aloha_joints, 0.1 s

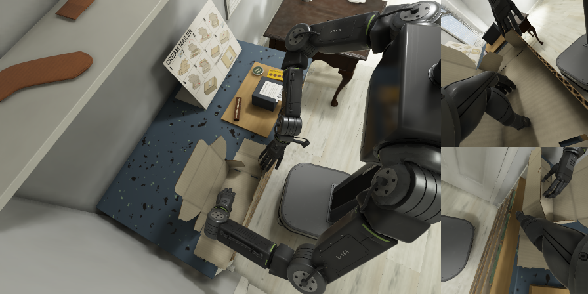R joints 62 20 -111 109 40 -60 46, 308 15 838, -17 -29 -94, 48 81 -33, 25, tips 46 87 63, 23 120 82, 4 129 85, -13 121 83, -33 104 71. L joints 18 39 -27 75 82 -71 -90, 453 265 815, 7 -1 -100, -3 100 -1, 64, tips 13 -2 104, 18 -77 106, 3 -80 105, -10 -81 102, -23 -81 89. Torso joints 833. Base. Camera 313 391 1759, 25 -34 -91, -94 -31 -14
[0.311, 0.689, -0.474, 1.310, 1.431, -1.232, -1.563, 0.80, 0.013, -0.002, 0.104, 0.018, -0.077, 0.106, 0.003, -0.080, 0.105, -0.010, -0.081, 0.102, -0.023, -0.081, 0.089, 1.075, 0.353, -1.946, 1.900, 0.692, -1.040, 0.806, 0.31, 0.046, 0.087, 0.063, 0.023, 0.120, 0.082, 0.004, 0.129, 0.085, -0.013, 0.121, 0.083, -0.033, 0.104, 0.071, 0.833, 0.000, 0.000, 0.000]

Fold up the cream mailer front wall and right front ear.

[0.312, 0.677, -0.480, 1.282, 1.424, -1.222, -1.580, 0.84, 0.013, 0.000, 0.105, 0.017, -0.079, 0.106, 0.003, -0.080, 0.105, -0.010, -0.081, 0.102, -0.024, -0.082, 0.088, 1.175, 0.286, -1.969, 1.740, 0.945, -0.918, 0.454, 0.31, 0.046, 0.087, 0.062, 0.023, 0.121, 0.081, 0.004, 0.129, 0.086, -0.015, 0.122, 0.082, -0.033, 0.103, 0.071, 0.832, 0.000, 0.000, 0.000]
